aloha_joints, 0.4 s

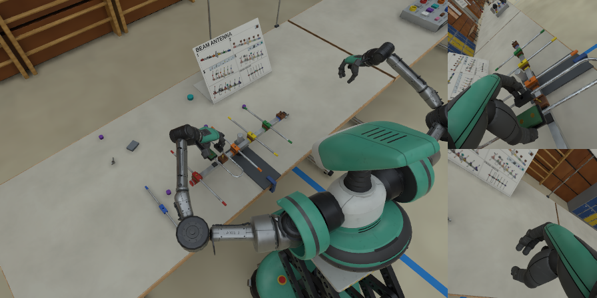R joints 118 77 -80 96 83 -76 19, 579 -405 239, -1 0 -100, 100 1 -1, 28, tips 15 25 124, 24 68 125, 6 69 125, -10 40 66, -21 39 59. L joints 110 73 -81 96 124 -76 -52, 526 280 185, 2 -6 -100, -28 96 -6, 66, tips 15 -6 125, 24 -87 125, 6 -87 125, -10 -42 56, -22 -42 51. Torso joints 132. Base. Camera -127 542 1157, 53 -25 -81, -45 -89 -2
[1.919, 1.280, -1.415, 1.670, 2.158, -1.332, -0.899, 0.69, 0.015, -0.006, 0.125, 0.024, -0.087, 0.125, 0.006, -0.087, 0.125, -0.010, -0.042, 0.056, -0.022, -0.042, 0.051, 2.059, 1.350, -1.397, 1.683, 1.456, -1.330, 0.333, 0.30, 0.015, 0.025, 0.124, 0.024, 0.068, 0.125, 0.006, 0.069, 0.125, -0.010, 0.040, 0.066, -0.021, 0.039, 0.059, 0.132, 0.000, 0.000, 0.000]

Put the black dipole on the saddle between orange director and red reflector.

[1.905, 1.297, -1.418, 1.715, 2.151, -1.304, -0.885, 0.53, 0.017, -0.038, 0.120, 0.023, -0.072, 0.124, 0.006, -0.071, 0.122, -0.011, -0.042, 0.057, -0.021, -0.041, 0.051, 2.059, 1.351, -1.397, 1.683, 1.456, -1.330, 0.333, 0.30, 0.015, 0.025, 0.124, 0.024, 0.068, 0.126, 0.006, 0.068, 0.125, -0.010, 0.040, 0.066, -0.021, 0.040, 0.059, 0.132, 0.000, 0.000, 0.000]
